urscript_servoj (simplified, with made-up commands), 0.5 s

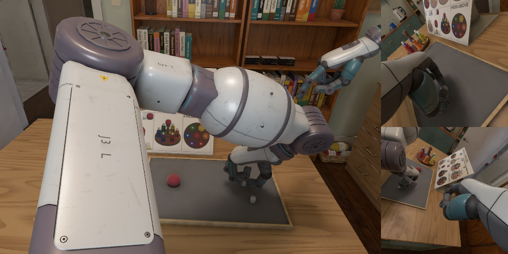R joints 131 53 -74 86 111 -78 -32, 802 -262 251, 0 0 -100, 39 92 0, 0, tips 44 96 117, 40 136 150, 8 50 80. L joints 143 15 -113 106 82 -100 150, 698 -13 32, 1 0 -100, -46 -89 0, 0, tips 24 -43 133, 27 -72 135, 9 -55 80. Torso joints 280. Camera 181 204 530, 86 -10 -50, -10 -99 3
right: servoj([2.2820, 0.9330, -1.2889, 1.5076, 1.9408, -1.3653, -0.5544])
right: rq_move(255)
right: set_thumb([0.044, 0.096, 0.117])
right: set_index([0.040, 0.136, 0.150])
right: set_middle([0.008, 0.050, 0.080])
left: servoj([2.5022, 0.2585, -1.9780, 1.8436, 1.4381, -1.7442, 2.6221])
left: rq_move(254)
left: set_thumb([0.024, -0.043, 0.133])
left: set_index([0.027, -0.072, 0.135])
left: set_middle([0.009, -0.055, 0.080])
set_torso([0.280])

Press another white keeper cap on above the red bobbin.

right: servoj([2.2811, 0.9334, -1.2891, 1.5075, 1.9407, -1.3648, -0.5552])
right: set_index([0.040, 0.136, 0.149])
right: set_middle([0.008, 0.049, 0.080])
left: servoj([2.5817, 0.4543, -1.9966, 1.9389, 1.4215, -1.7485, 2.5135])
left: rq_move(255)
left: set_thumb([0.025, -0.050, 0.130])
left: set_index([0.028, -0.067, 0.133])
